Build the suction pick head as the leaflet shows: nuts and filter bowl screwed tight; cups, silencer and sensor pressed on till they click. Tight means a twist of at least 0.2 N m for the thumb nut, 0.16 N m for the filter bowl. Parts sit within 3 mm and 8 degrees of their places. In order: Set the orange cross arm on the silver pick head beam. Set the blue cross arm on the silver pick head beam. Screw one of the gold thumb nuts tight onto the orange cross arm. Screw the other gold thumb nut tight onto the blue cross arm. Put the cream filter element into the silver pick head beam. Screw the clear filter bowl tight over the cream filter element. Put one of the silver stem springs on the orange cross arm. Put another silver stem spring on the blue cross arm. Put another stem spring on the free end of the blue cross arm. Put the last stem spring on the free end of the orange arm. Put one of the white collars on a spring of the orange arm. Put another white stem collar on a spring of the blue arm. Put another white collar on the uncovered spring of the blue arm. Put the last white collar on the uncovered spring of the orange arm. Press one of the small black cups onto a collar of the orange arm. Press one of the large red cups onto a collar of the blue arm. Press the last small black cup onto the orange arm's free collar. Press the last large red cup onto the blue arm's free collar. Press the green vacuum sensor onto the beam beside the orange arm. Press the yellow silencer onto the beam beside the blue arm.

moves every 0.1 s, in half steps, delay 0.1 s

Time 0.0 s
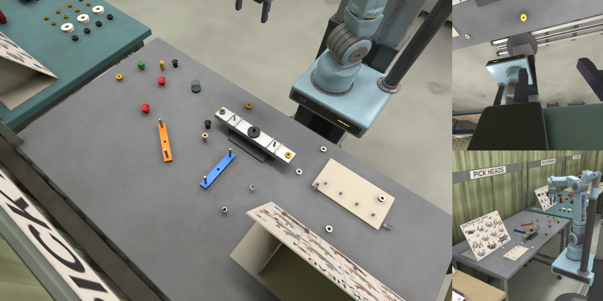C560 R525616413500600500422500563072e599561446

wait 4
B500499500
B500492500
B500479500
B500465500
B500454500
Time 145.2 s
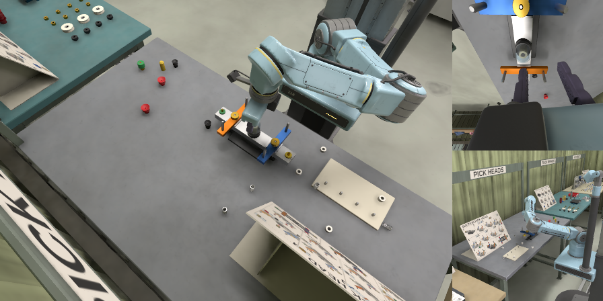C560 R521657362493600502469500405044e602631361

R461514420504420514500
R461514420498420516500
R461514416496418517500
R461512416494420515500
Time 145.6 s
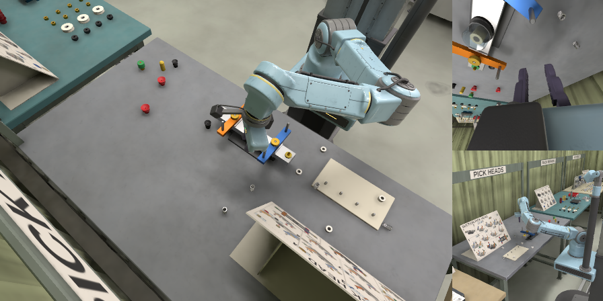C560 R512660344482598495529500404025e599633360

R463512418492420513500
R463514418490418513500e462496501
R465514418487420512500e454498502
R465518420487422510500
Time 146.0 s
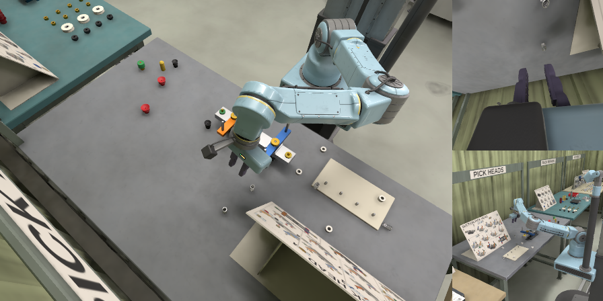C560 R505663326481595476578500438025e591632361

R471532429487430508500
R474552441488442504500
R483576460490460501500
R489590475492474501500
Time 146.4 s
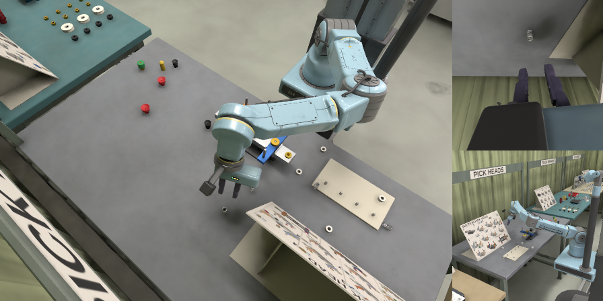C560 R499673313491592462597500476025e580634361

R496580484496484501500e489546489
R495554491498492500500
R497530496498496500500
hold
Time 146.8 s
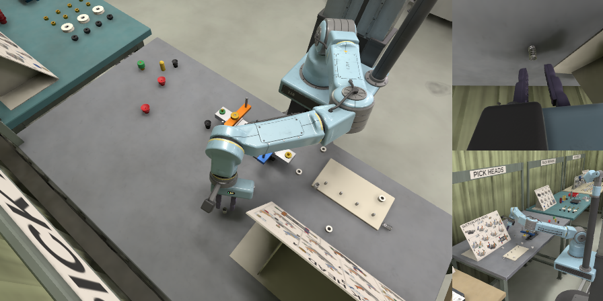C560 R498686311494591460599500484025e578641360

hold
R500500500
R500502500
R502512500
R504522499
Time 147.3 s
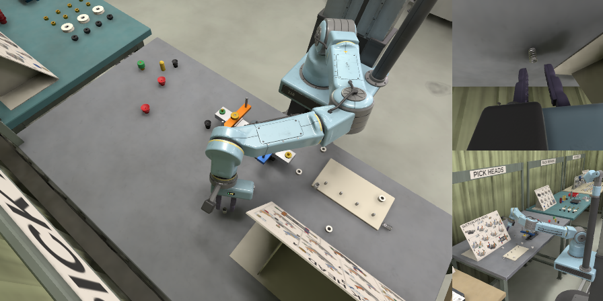C560 R498686311494591459599500484025e578641360

R506528499
R506524499
R504516499
hold
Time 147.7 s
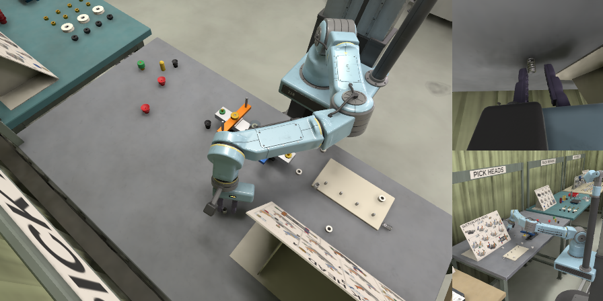C560 R500691310494591460599500484025e579644359

hold
R500500500500500500475
hold
hold
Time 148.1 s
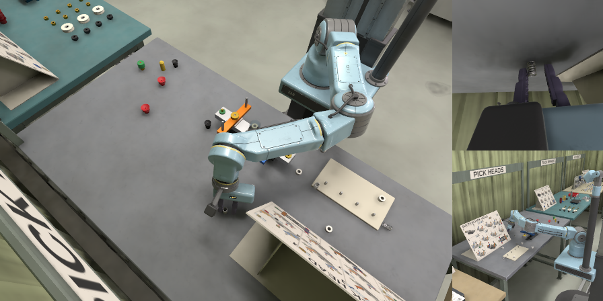C560 R500692310494591460599500484021e580644359

hold
hold
hold
hold
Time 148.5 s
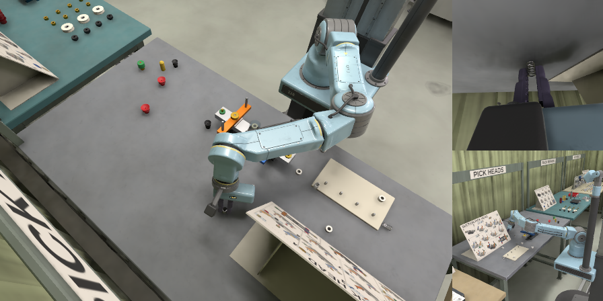C560 R500692310494591460599500484012e580644359

hold
R499480508
R499462522
R499452551e509460507
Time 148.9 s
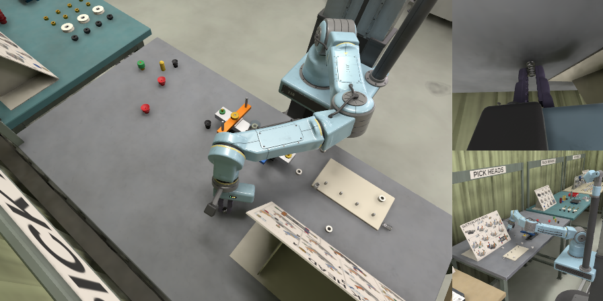C560 R500689312494591459599500484012e580640359

R498450575e515450510
R500450589
R498452593
R498454595
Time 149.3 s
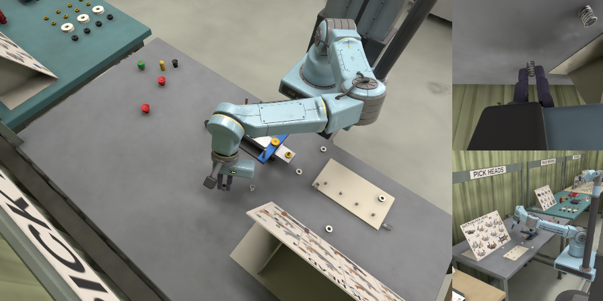C560 R499678328493591459599500484012e583628363

R499452597
R498452595e498440529
R496454595
R496456593
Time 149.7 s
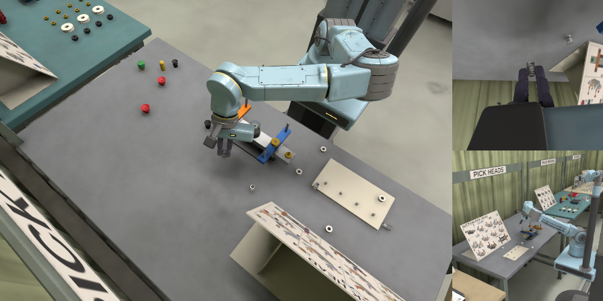C560 R499668349493591459599500484012e583614369

R498456591
R499468573
R499482551502500500500
R499492526
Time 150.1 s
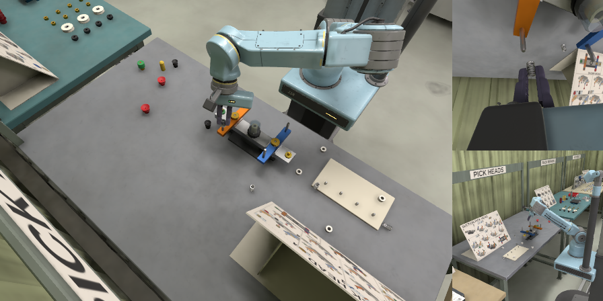C560 R498660366494591459599500484012e581604376

R499498508
hold
hold
R498508498
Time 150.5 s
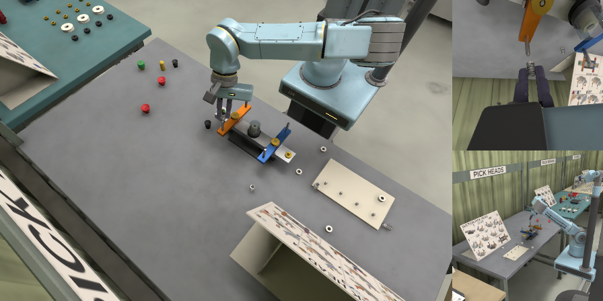C560 R498660368494591460599500484012e581603376

R496516499
R498520500
R500518500
R500522500
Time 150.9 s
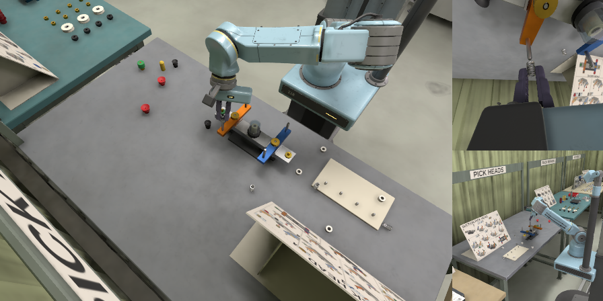C560 R498663368493591460599500484012e580605375

R500530500e494520487
R500536500e494526485
R500538500
R500532500
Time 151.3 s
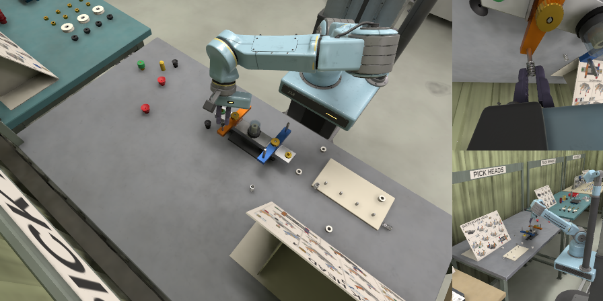C560 R498670368494591460599500484012e579610372

R500522500
R500512500
hold
R500500500
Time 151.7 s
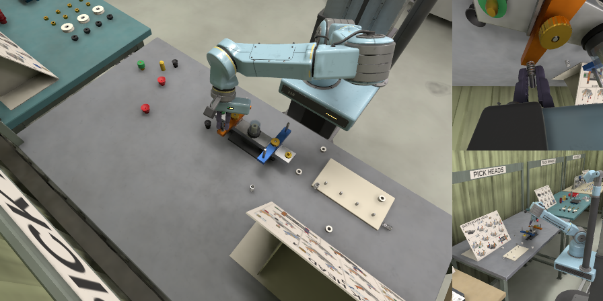C560 R498674368493591460599500484012e579611371

hold
R500500500500500500511
R498500500
R496500501
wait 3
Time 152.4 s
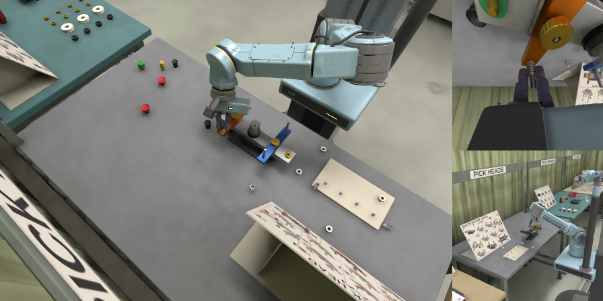C560 R497674368494591460599500484018e578611372

hold
hold
hold
Re497488508
Re495466523
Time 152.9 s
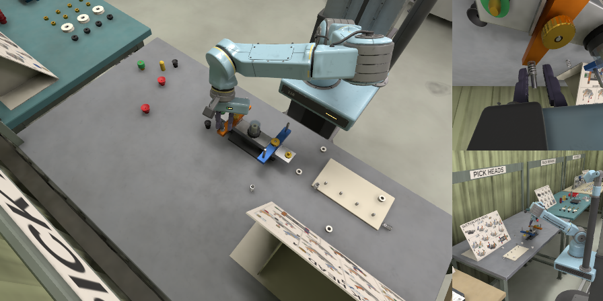C560 R497674368494591460599500484023e578610372

Re493450535
Re489446540
Re487448542
R500500500e486452544
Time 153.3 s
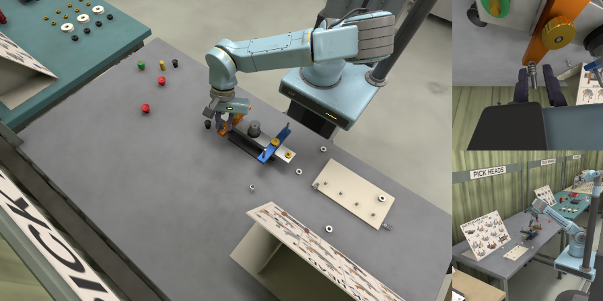C560 R497674368494591460599500484023e576599380

Re482456547
R500500500e482458547
Re480462545
Re479466543
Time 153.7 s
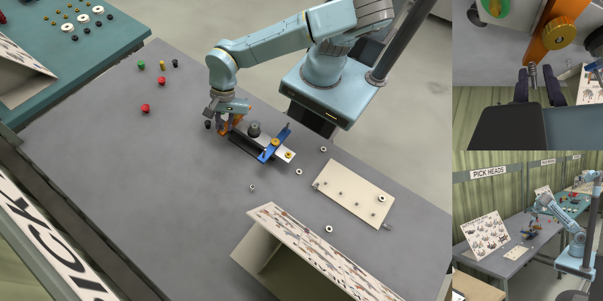C560 R497674368493591460599500484023e572590390

R500500500e478468545
Re478472545
Re477476543
R500500500500500498500e477478541
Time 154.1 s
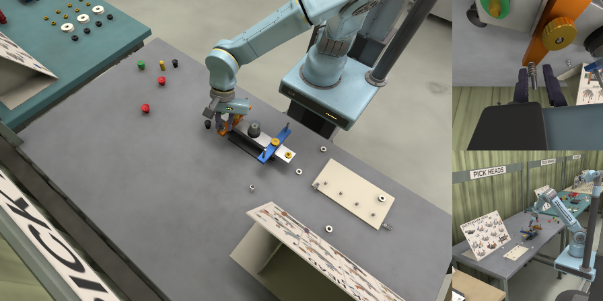C560 R497674368493591460599500484023e568584400

Re477482537
hold
hold
hold
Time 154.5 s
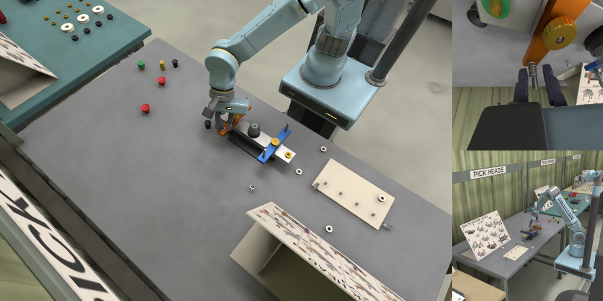C560 R497674368494591460599500484023e565581405

hold
R500480500
R500460500
R502438498
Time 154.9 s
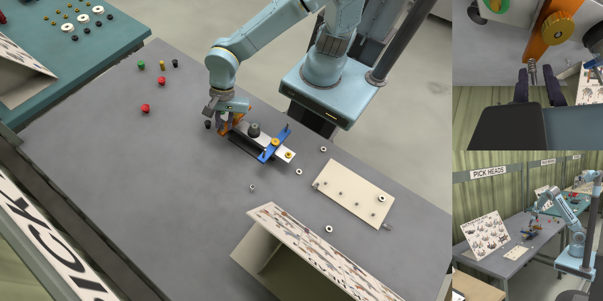C560 R497670368494591460599500485023e566580406

R505434489504500499500
R516458470510500499500
R528494450516500498503
R534520433520500497500
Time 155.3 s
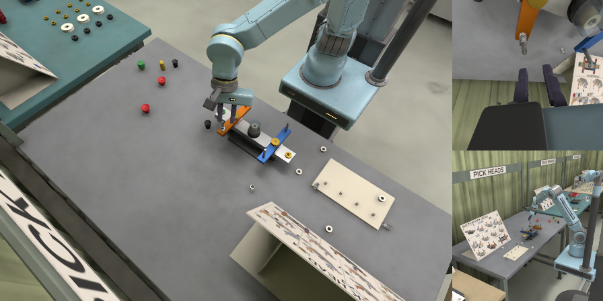C560 R501661362495594466599500485024e572579404

R540530424522500497500
R542536422522500497500
R542538420524500497500
R540542424522500497500
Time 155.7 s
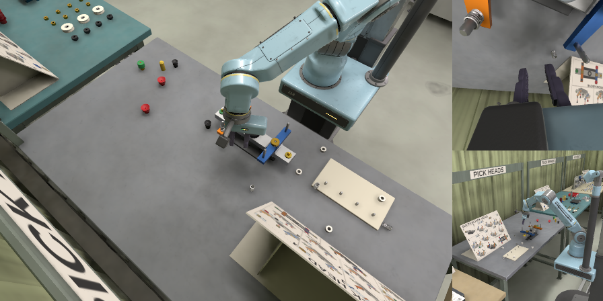C560 R509668345497598483599500484026e578589390

R539550428522500497500
R534560437518500498500
R527568448514500498500
R520558465510500499500
